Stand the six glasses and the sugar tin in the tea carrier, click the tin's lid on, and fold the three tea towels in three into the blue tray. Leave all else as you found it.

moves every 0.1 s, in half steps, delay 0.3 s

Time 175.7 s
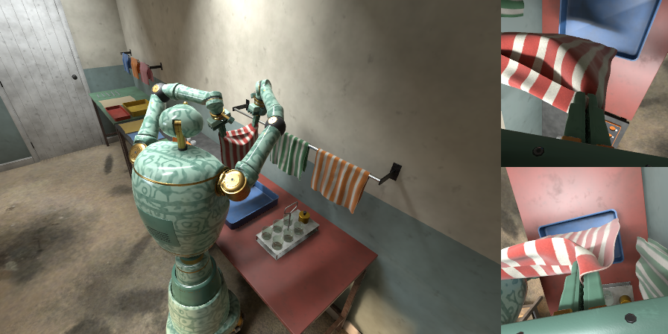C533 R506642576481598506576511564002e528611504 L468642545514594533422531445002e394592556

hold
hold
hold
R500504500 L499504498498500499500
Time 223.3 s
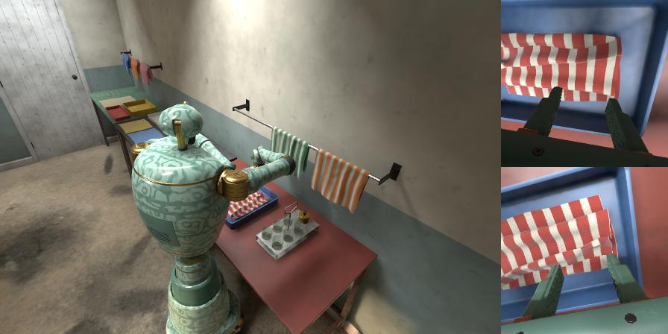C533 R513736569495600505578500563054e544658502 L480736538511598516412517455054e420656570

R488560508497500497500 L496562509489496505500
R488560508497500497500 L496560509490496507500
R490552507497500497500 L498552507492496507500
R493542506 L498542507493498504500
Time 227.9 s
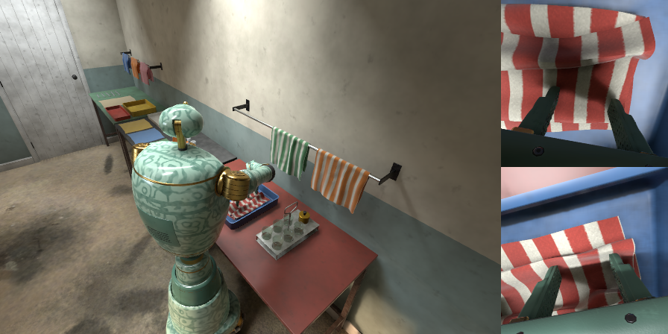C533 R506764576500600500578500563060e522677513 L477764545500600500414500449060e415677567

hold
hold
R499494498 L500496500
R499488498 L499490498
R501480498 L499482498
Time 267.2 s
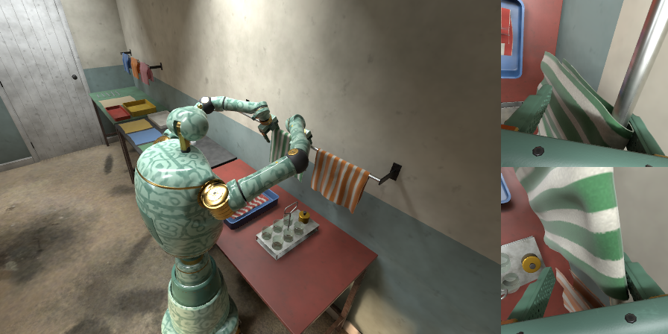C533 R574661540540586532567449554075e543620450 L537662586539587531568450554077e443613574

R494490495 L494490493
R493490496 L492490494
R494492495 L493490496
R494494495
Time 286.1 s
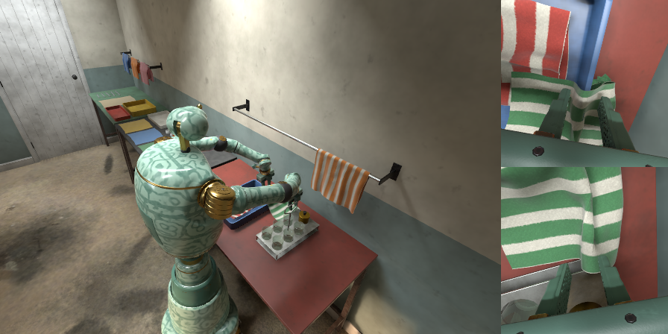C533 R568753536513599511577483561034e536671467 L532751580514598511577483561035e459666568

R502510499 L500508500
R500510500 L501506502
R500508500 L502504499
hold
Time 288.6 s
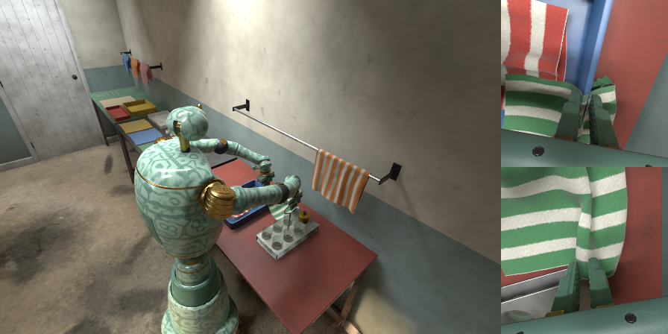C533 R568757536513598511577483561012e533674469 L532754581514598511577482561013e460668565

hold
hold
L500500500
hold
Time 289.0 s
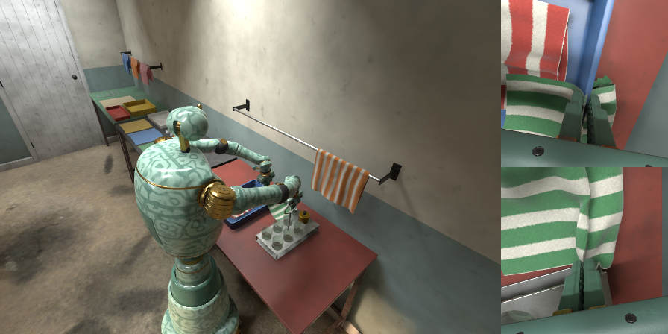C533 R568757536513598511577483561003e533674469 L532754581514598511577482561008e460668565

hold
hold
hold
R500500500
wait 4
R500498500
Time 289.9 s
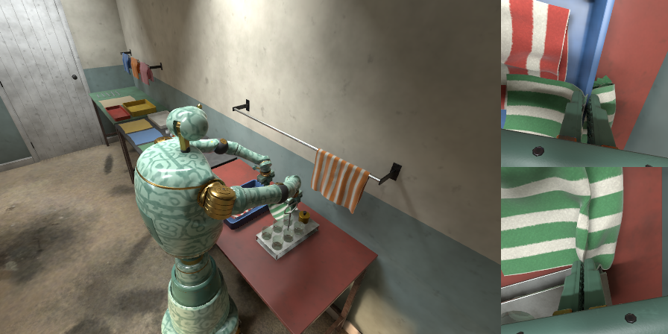C533 R568757536513598511577483561003e533674470 L532754581514598511577482561008e460668565

R500496500 L499498498
L498496499
R499494498 L498494501
R498492499 L498494501500500500496
R498492499 L500492500
R498494499 L499492498
R499494498 L499492498
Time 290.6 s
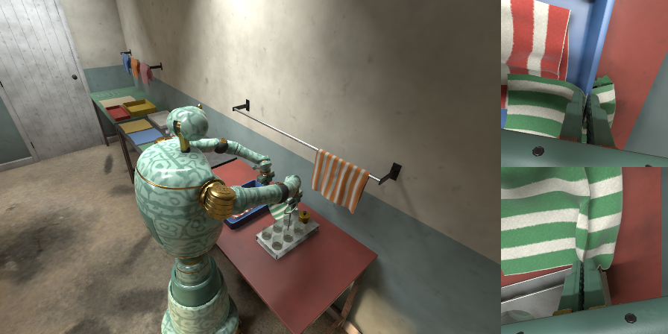C533 R568757536513598511577483561003e533674469 L532753581514598511577482561007e460668566

R498494499 L498492499
R498494499 L498492501499500498509
R498494499 L498494501
R499494498 L498496501500500500497
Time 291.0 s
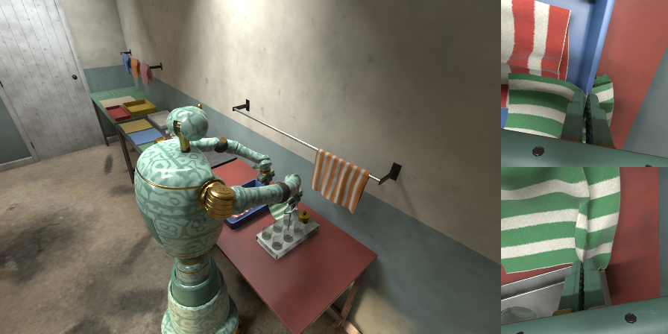C533 R568755536513598511577483561003e534672468 L532752580514598511577482561006e460667566

L499498498
hold
L499498498500500500509
R498498501499500498500
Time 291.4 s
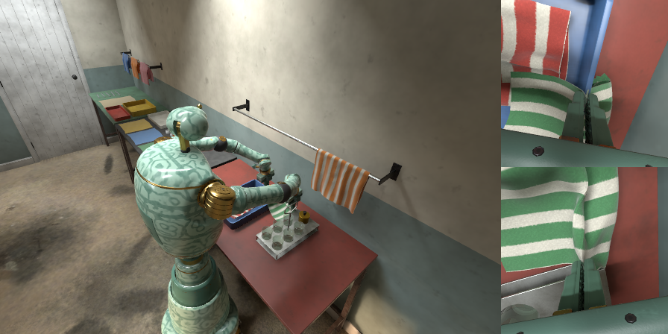C533 R568754536513598511577483561003e535672468 L532751581514598511577482561005e459666567

L498498501500500500497
hold
hold
hold
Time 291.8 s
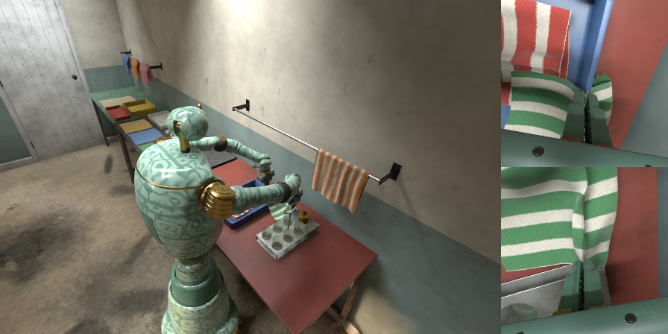C533 R568754536514598511577482561003e535672468 L532751580514598511577482561004e459666567

hold
L500500500500498500509
hold
L499498498500500500509
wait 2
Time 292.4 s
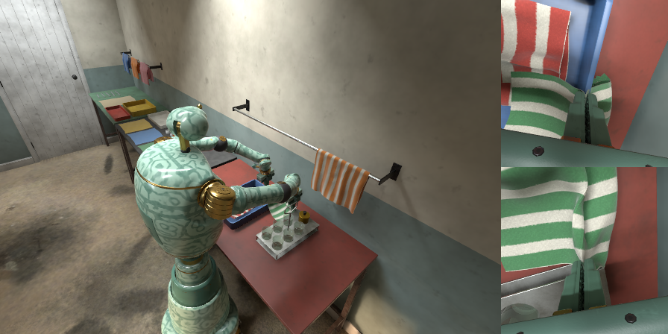C533 R568754536514598511577482561003e535672468 L532751581514598511577482562003e459666567

hold
hold
L500500500500500500490
hold
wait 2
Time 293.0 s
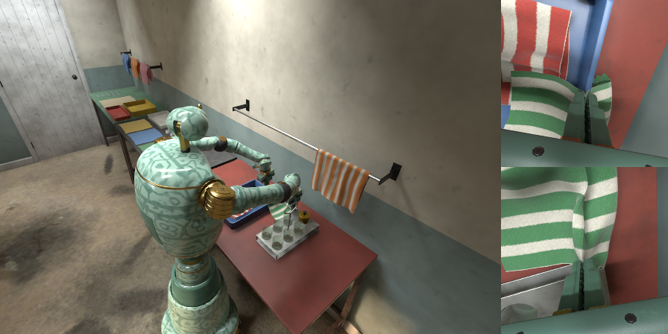C533 R568754536514598511577482562003e535672468 L532751580514598511577482562003e459666567

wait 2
R499498498 L498496499
R499494498 L498494499
R499490498 L498492501
R499488498 L498492501
R498488499 L498490499
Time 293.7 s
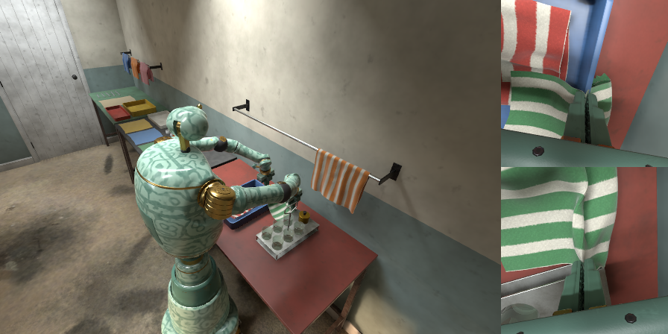C533 R568754536514598511577482562003e535671468 L532751580514598511577482561002e459666567

R498488499 L498490499
R498488499 L498490499
R499488498 L498490499
R499486498 L498488499
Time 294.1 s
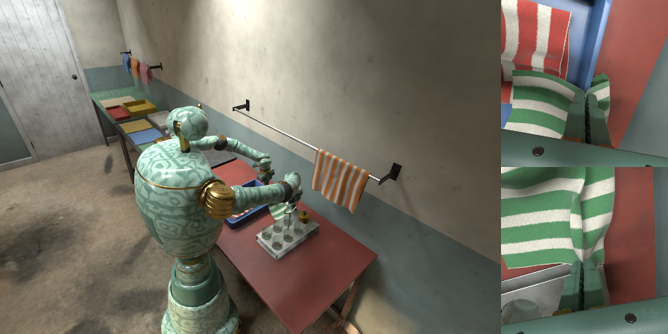C533 R568752536514598511577482561003e536670467 L532749580514598511577482561002e459664568

R498486499 L498488501
R498488499 L498490499
R499488498 L499490498
R499486498 L499490498
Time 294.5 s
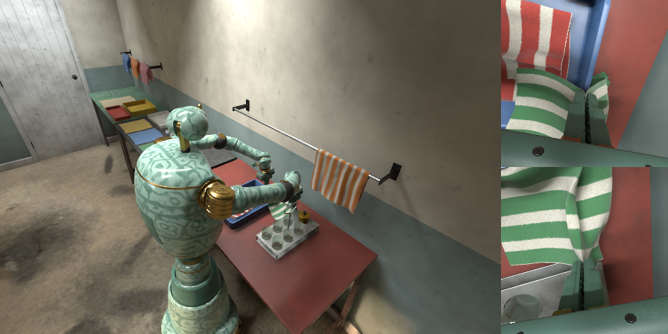C533 R567750536514598511577482562003e538668466 L531747580514598511577482561002e458662570

R498486499 L498488499
R498488499501500502500 L498488499
R498488499 L498488501
R499486498 L498490501
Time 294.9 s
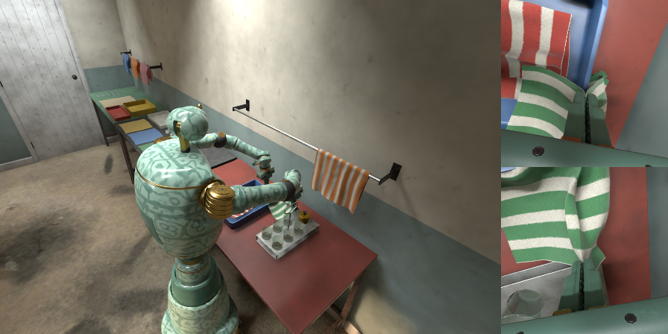C533 R567747535514598511577482562003e539666465 L531745580514598511577482561002e458661570

R499486498 L498490499
R499488498 L498490499
R498488499 L498490499
R498486499 L499490498
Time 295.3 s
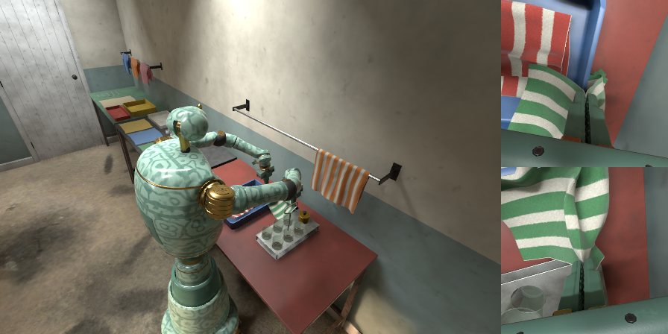C533 R567745535513598511577483561003e540665464 L531743580514598511577482561002e457659571

R499486498 L499488498
R499488498 L498488499
R498488499 L498490499
R498486499 L498490499
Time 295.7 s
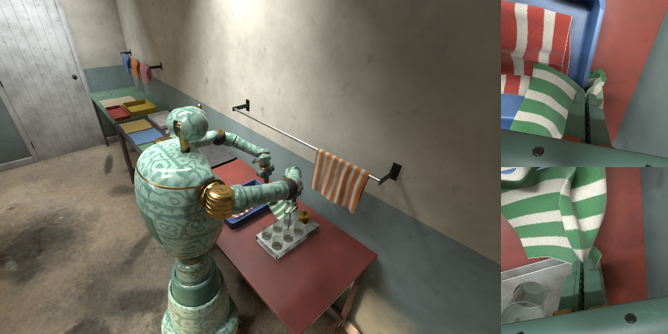C533 R567742535513598511577483561003e541663463 L531741580514598511577482561002e457658572

R499486498 L498490499
R499488496 L498488501
R497488497 L500490500
R499488498 L499490498
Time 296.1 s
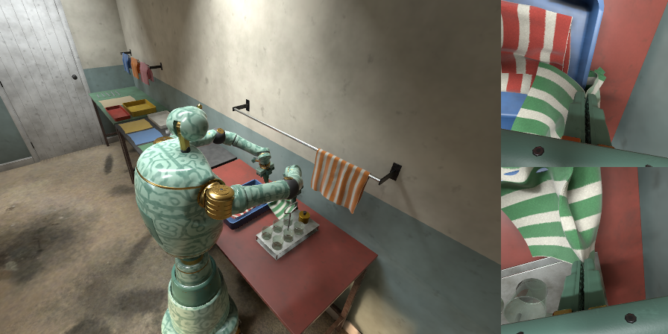C533 R567740535513598511577483562003e541661462 L531739580514598511577482561002e456656573

R500490500 L498492499
hold
hold
hold
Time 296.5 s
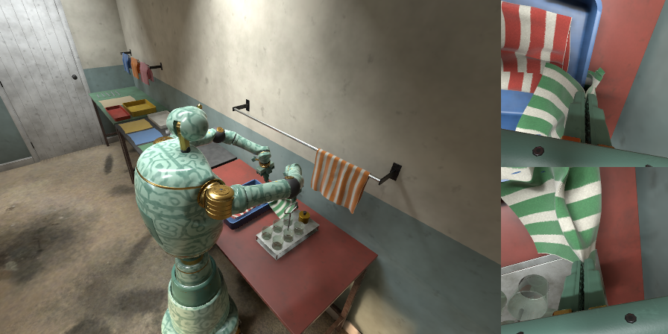C533 R567737534513598511577483561003e542660461 L531737580514598511577482561002e456655573

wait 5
R498492499 L498492499
R496486499 L498484499
R495474497 L494472500
R495466497 L492462500
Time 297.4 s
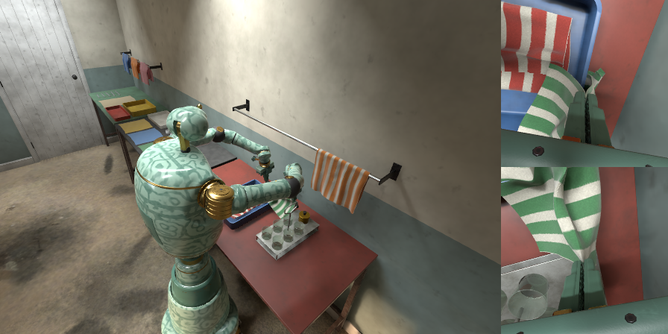C533 R567737534513599511577483561003e542659462 L530737580514598511577482561002e456654574

R493456498 L490452501
R491450498 L490444501498500501500
R489448497500502500500 L489442499
R489448497 L488442501
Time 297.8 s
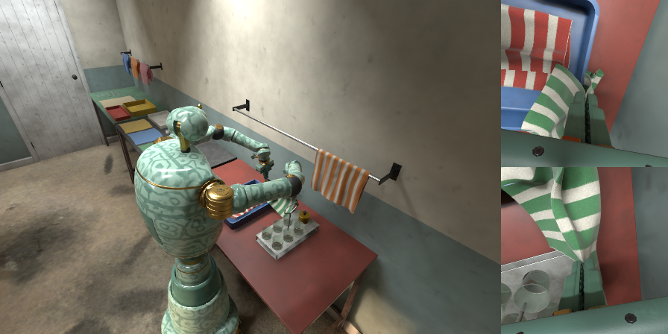C533 R566732534513598511577483562003e543656460 L529732580514598511577482561002e454650575

R489448497 L487442500
R487448498 L485442498
R484450494 L482444495
R483450492 L481444493
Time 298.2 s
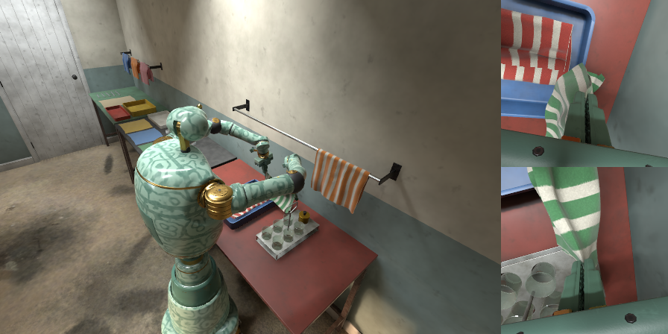C533 R564722534514598511577482561003e545649458 L527720580514598511577483561002e451642578

R481450491 L481444493
R479450492 L479444494
R479452494 L479446494
R479452492 L479446492e479458500
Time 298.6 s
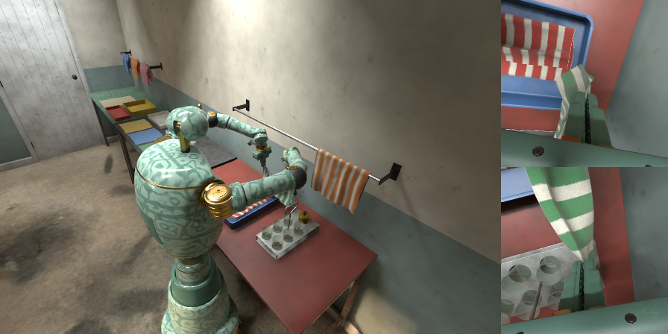C533 R561711533514598511577482561003e546642456 L524708580514598511577482561002e447634581

R478450490 L477446492
R476452488 L474448489
R471452488498500501500 L471450488499500502500
R469454486 L469452486
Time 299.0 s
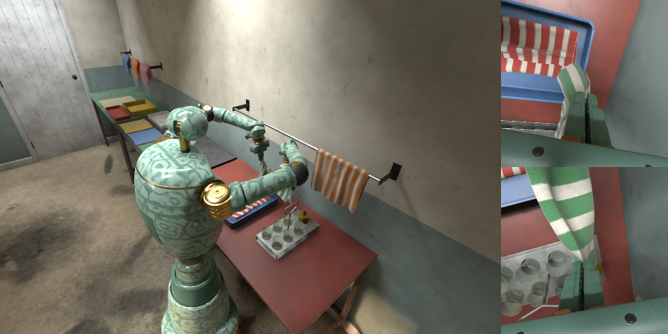C533 R557701531514598511577482561003e546636453 L520696578514598511577482561002e442626582

R466454485499500502500 L468454484499498502500
R466454483 L466454483499498502500
R466454483499500502500 L466454483499500502500
R466454485497500503500 L466454483499500502500
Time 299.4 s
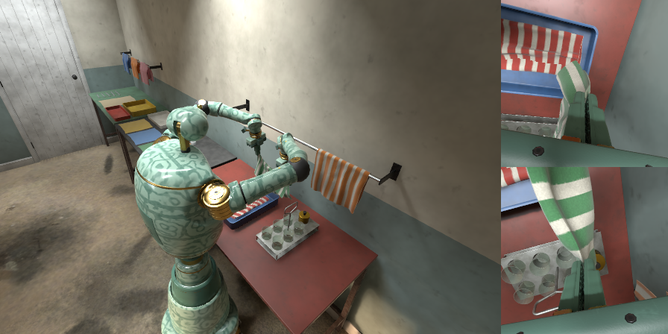C533 R551691529514599510577483561003e546629450 L514686576513599510577483561002e436619582

R469460486 L470460484497500503500
R473466487 L473466487
R483474491 L481476491
R488484493 L488484495
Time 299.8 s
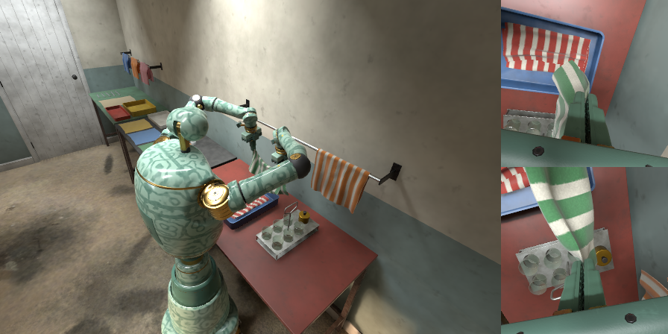C533 R544681525512599510578485561003e545623448 L507676572512599510577484562002e430613582

R493492498 L495492497
L498496499
hold
hold
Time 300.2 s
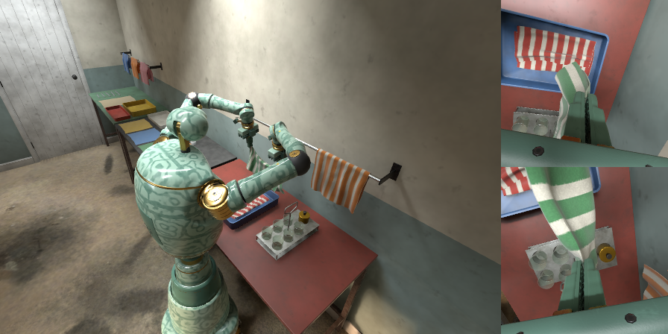C533 R540676523511599509578485561003e544620446 L502671570511599508577486562002e426610582

hold
hold
hold
hold
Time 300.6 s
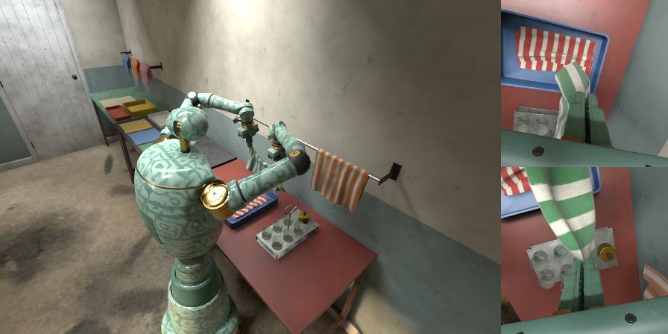C533 R539675524511599509578486561003e544620446 L502670570511599508577486562002e426609582

hold
hold
hold
hold
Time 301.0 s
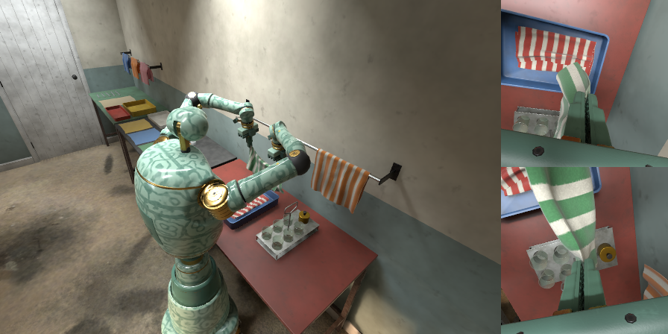C533 R539676524511599509578486561003e544620446 L502670570511599508577486562002e426609582

hold
hold
hold
hold
hold
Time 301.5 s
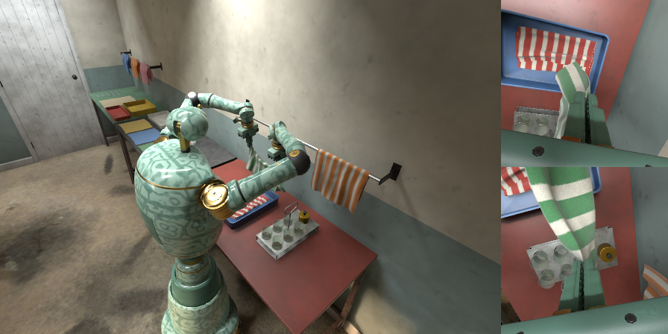C533 R539676524511599509578486561003e544620446 L502670570511599508577486562002e426609582

hold
hold
hold
hold
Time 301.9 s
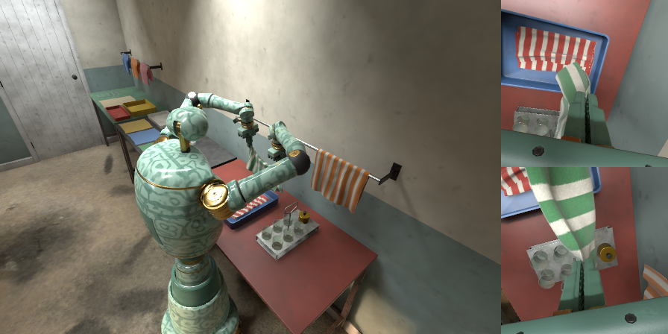C533 R539676524511599509578486561003e544620446 L502670570511599508577486562002e426609582

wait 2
B500500502
B500501512
B501502526
B501503542
B501503555
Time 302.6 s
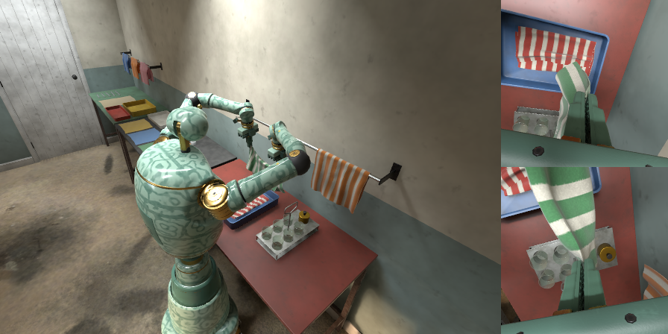C533 R539676524511599509578486562003e544620447 L502670570511599508577486562002e426609582

B501504564
B502505570
R499498498 B502505573
B502504572
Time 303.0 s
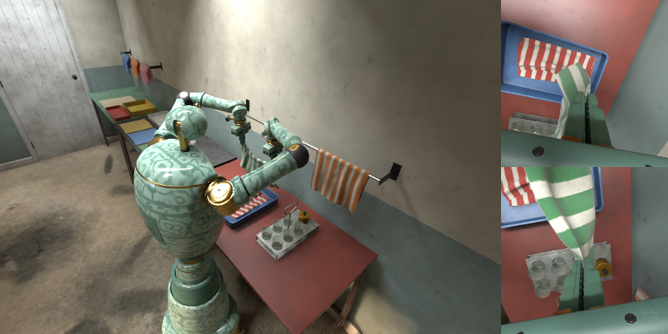C533 R532676537510599510570486570002e545620461 L489670579510599510570486570002e412609582

B501504565
B501504556
B501503544
B501502530
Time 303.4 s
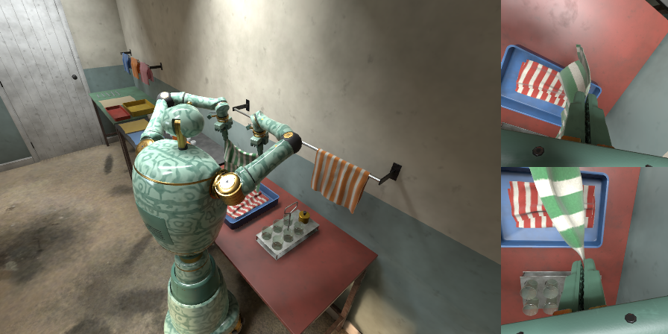C533 R514676559508599512554486583002e542620487 L463670592508599511554486583002e387610579

B500501514
hold
hold
hold
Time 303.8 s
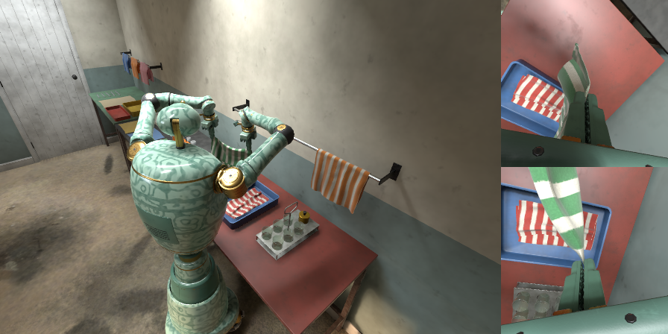C533 R499675571506599513542486589002e538620504 L445670597507599512542486590002e372610573

hold
hold
hold
hold
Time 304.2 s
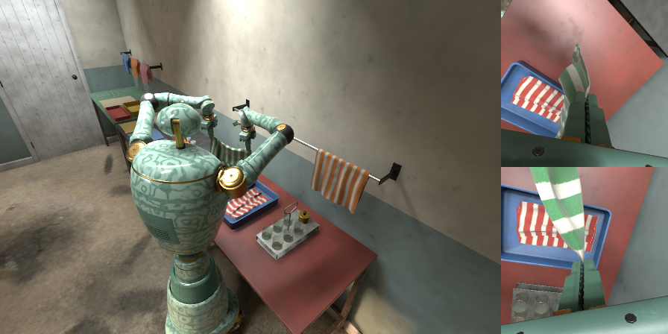C533 R499675571506599513542486590002e537620504 L445670596506599513542486590002e371609573

hold
hold
hold
hold
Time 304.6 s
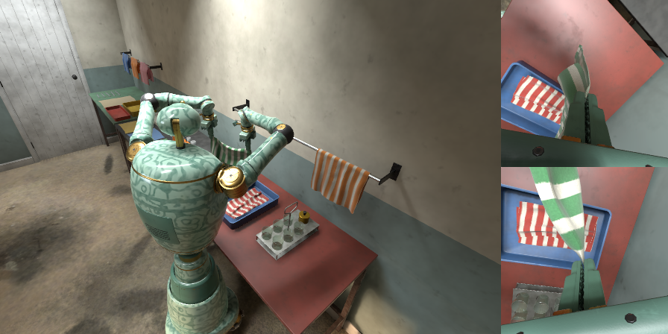C533 R499675571506599513542486590002e537620504 L445670597506599512542486590002e371609573

hold
hold
hold
hold
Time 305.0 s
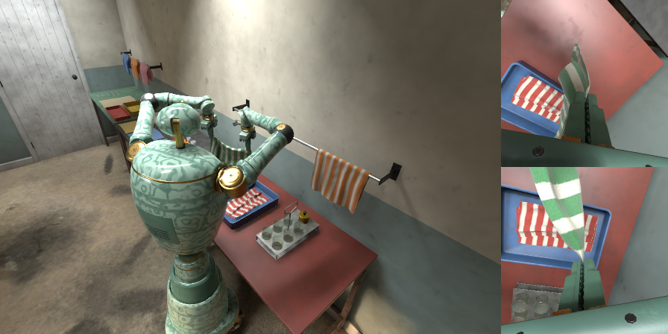C533 R499675571506599513542486590002e537620504 L445670597506599512542486590002e371609573

hold
hold
hold
R502500499500496500500 L500500494500496500500
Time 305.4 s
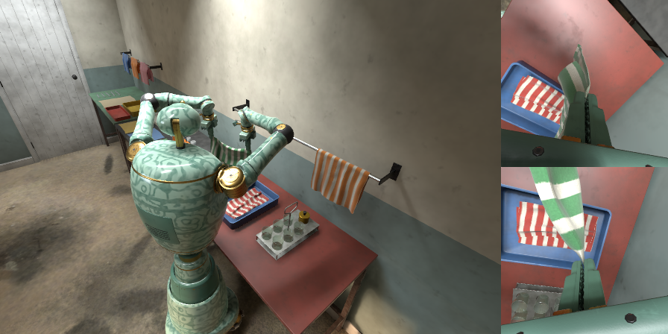C533 R499675571506599513542486590002e537620504 L445670597506599512542486590002e371609573

R505500503499494498500 L500500487499492498500
R510500505499488498500 L500500479499488498500
R511500509497482497500 L500500473497482497500
R515502510497476497500 L502502464497476497500
R519502513497472497500 L502504458497474497500
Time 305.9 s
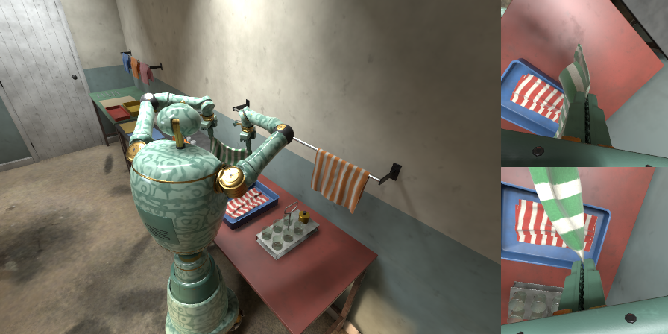C533 R500676572506599513539486591002e537620504 L445671595506599512538486591002e371609573

R519504513497472497500 L504504455497472497500
R517504514496472495500 L505504455496472495500
R515502514496472495500 L508504456496472495500
R513502515496472495500 L508504456494472495500
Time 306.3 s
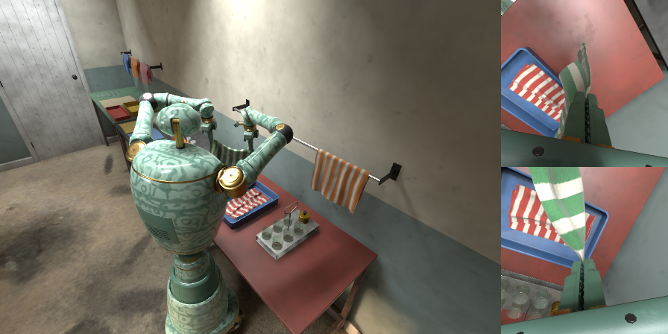C533 R503676575506599512521487597002e537620505 L445671587507599512521487597002e370609573

R513504515499472496500 L510502455495472497500
R510504514499472496500 L510502457497472497500
R508502514497472497500 L512504457497472497500
R506502515496474495500 L514504456496474495500
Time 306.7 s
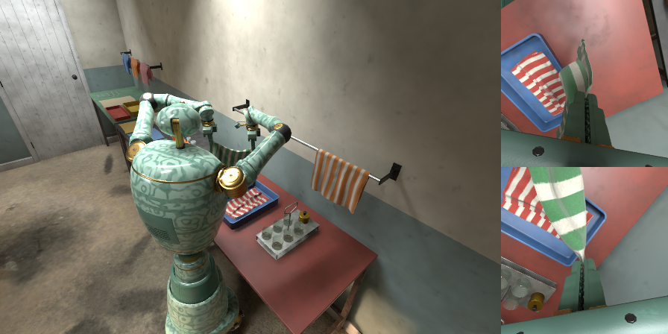C533 R507677578507599510501490599002e535620507 L447672578508599510500490599002e370609573

R506502513496474495500 L515504458496474495500
R504502513497474497500 L515504458496474495500
R502502514497474497500 L517504459497474497500
R501504512499474496500 L519504459497474497500
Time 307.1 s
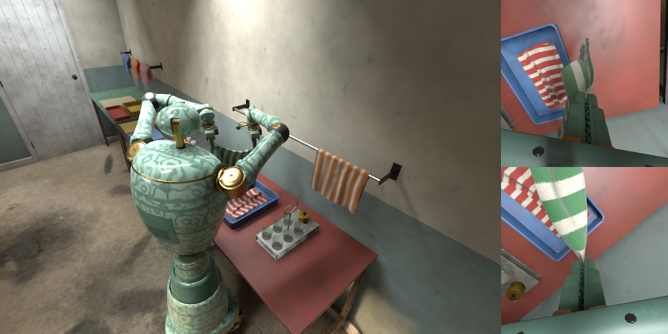C533 R508678581508599510480492598002e533620509 L450673569508599510480492598002e373608572

R499504511499474496500 L520502461496474495500
R499502511496474495500 L522502462496474495500
R497502511496474495500 L522502462497474497500
R497502511497474497500 L522504462497474497500
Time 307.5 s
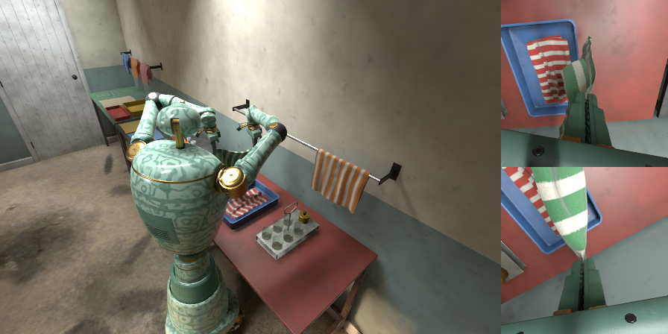C533 R509679584509599510461495592002e531621511 L453674561509599509461495592002e378608572

R496502509497478497500 L520504467497478497500
R498502507499482496500 L517502472497482497500e523494493
R497500505499486498500 L511500480499486496500
R499500502500492500500 L507500488499492498500
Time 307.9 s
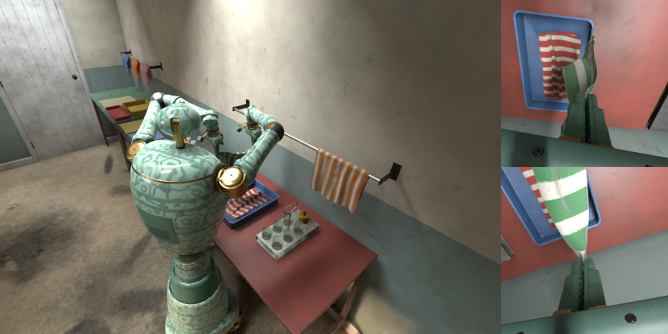C533 R509679587510599509444499583002e528621513 L458675553510599509444498583002e384608572

R498500501500496500500
L501500498500498500500
hold
hold
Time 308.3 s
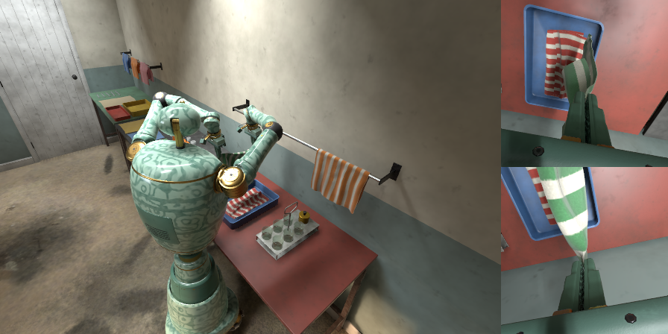C533 R508680588511599509437500578002e527621514 L460676549511599509438500578002e388607571

hold
hold
hold
L498498501
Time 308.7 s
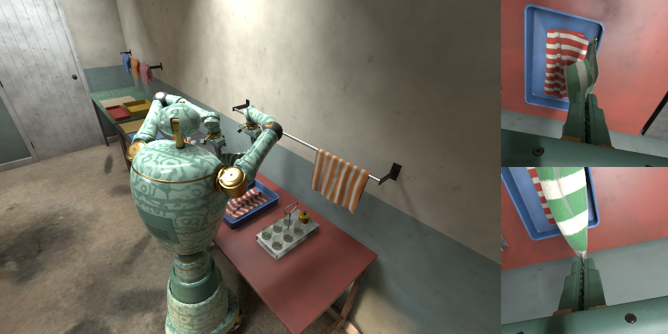C533 R508680588511599509437500578002e527621514 L460676549511599509437500578002e388607570

hold
hold
hold
hold
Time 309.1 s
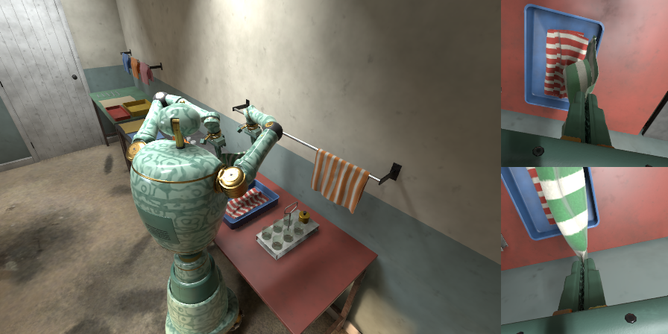C533 R508680588511599509437500578002e527621514 L460676549511599509437500578002e388607570

hold
hold
hold
hold
